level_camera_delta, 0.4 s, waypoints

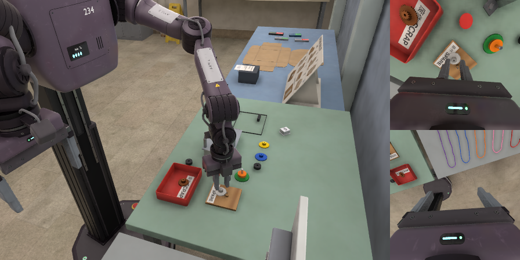R -281 351 357, 0 100 0, -53 0 -85, 110. L 54 667 637, 0 100 0, 95 0 31, 24. Base. Camera 711, -3 58 82, 100 5 0

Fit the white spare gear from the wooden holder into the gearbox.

R500501500500500500500 L498518500500495500500 B500500500
